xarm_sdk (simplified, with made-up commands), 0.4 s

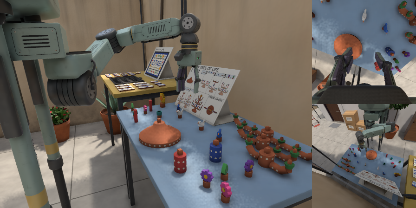R 653 66 228, -5 -2 -100, 47 -89 0, 62. Base. Camera 266 -641 408, 31 90 -29, 94 -34 -5
arm.set_servo_cartesian([653.1, 65.8, 228.2, -179.8, 3.3, 27.7])
arm.set_gripper_position(438)
base.move(0.0, 0.0, 0.0)

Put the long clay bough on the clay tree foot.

arm.set_servo_cartesian([726.6, 23.4, 206.6, -180.0, 4.4, 45.6])
base.move(0.1, 0.0, 0.0)
